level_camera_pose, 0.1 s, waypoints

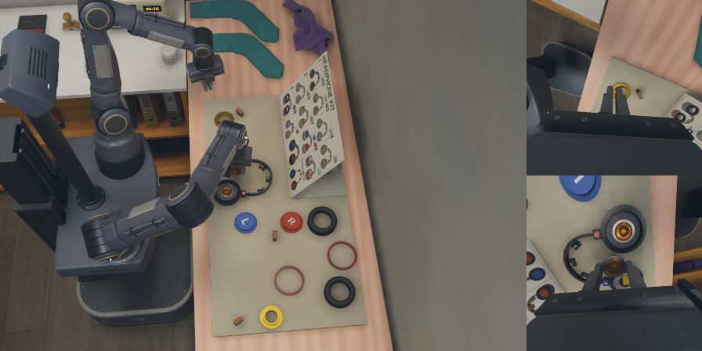R -77 1623 827, 1 100 -1, -100 1 7, 43. L -171 1563 1106, 0 100 0, 93 0 37, 4. Base. Camera 1706, 1 90 45, 100 -1 0
R481906457501600499400501507043 L457891527500600500593500537004 B500500500

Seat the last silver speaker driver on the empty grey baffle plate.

R476906473500600500400500506039 L457891526501600500593499538007 B500500501
